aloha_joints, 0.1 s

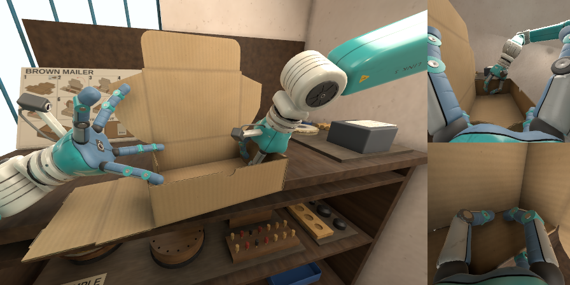R joints 86 52 -92 113 -128 57 -59, 514 -138 26, 49 17 -85, 79 -49 36, 19, tips 0 -18 122, 18 0 122, 0 15 120, -14 0 120. L joints 15 24 -17 104 -48 52 -134, 423 86 138, 16 -92 36, -76 12 64, 126, tips 0 94 108, 93 0 110, 0 -96 109, -90 0 114. Torso joints 333. Base. Head -5 21. Camera 170 -8 203, 93 -7 -35, -8 -100 0
[0.261, 0.416, -0.294, 1.811, -0.841, 0.901, -2.340, 1.00, 0.000, 0.094, 0.108, 0.093, 0.000, 0.110, 0.000, -0.096, 0.109, -0.090, 0.000, 0.114, 1.493, 0.914, -1.600, 1.975, -2.239, 1.003, -1.029, 0.15, 0.000, -0.018, 0.122, 0.018, 0.000, 0.122, 0.000, 0.015, 0.120, -0.014, 0.000, 0.120, 0.333, 0.000, 0.000, 0.000, -0.080, 0.358]

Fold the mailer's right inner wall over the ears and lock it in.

[0.250, 0.412, -0.297, 1.788, -0.847, 0.914, -2.357, 1.00, 0.000, 0.094, 0.108, 0.094, 0.000, 0.109, 0.000, -0.104, 0.094, -0.104, 0.000, 0.094, 1.575, 0.905, -1.586, 1.930, -2.008, 1.061, -1.146, 0.37, 0.000, -0.035, 0.123, 0.034, 0.000, 0.123, 0.000, 0.032, 0.122, -0.032, 0.000, 0.122, 0.333, 0.000, 0.000, 0.000, -0.080, 0.358]
